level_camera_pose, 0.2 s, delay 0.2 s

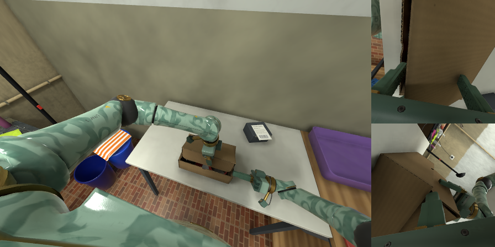R 228 599 238, -94 2 34, -26 -66 -70, 0. L 126 564 322, 20 98 5, 33 -12 94, 91. Base. Camera 702, 0 74 68, 100 0 0
R557650310406502534474434430000 L532641330520598505533488594091 B500500500

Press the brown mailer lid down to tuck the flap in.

R557651310406504534473433431000 L531644329519598503533491594093
